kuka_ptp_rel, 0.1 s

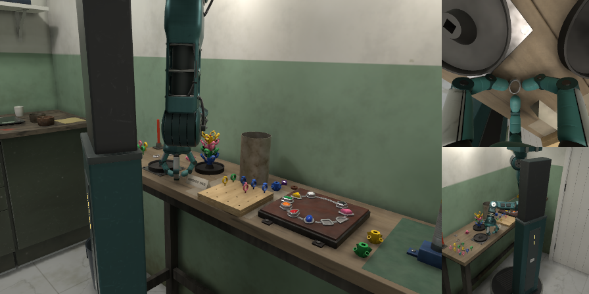R joints -62 -20 115 36 -79 113, 124 215 850, 0 0 -100, 60 -80 0, 27, tips 0 -22 136, 19 11 136, -19 11 136. Torso joints 791. Base. Camera -209 -783 1254, 43 86 -27, 90 -44 3

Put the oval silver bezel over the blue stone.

PTP_REL {A1 -0.03, A2 0.03, A3 -0.05, A4 0.00, A5 0.05, A6 0.01}
GRIP(19.2)
SET_thumb({thumb_x 0.0, thumb_y 2.0, thumb_z 0.0})
SET_index({index_x -2.0, index_y -1.0, index_z 0.0})
SET_middle({middle_x 2.0, middle_y -1.0, middle_z 0.0})
